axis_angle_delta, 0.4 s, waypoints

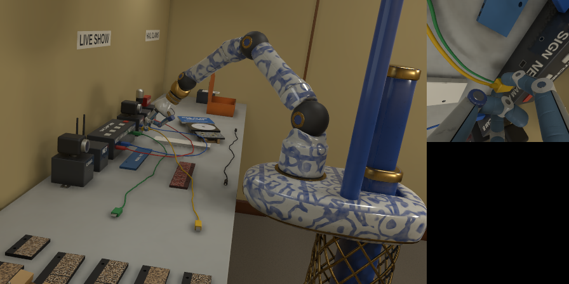R 630 -347 73, 54 1 -84, 84 1 54, 23, tips 0 28 102, 14 6 145, -14 7 144. Base. Camera 248 1265 508, 7 -96 -27, -99 -11 12

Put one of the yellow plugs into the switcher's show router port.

position: 0.4 0.9 -0.9; rotation: 0.18 -0.98 -0.03 1.1; gripper: 0.9; index: -1.1 -0.2 -0.5; middle: 1.1 -0.1 -0.5
base: 0.0 0.0 0.0
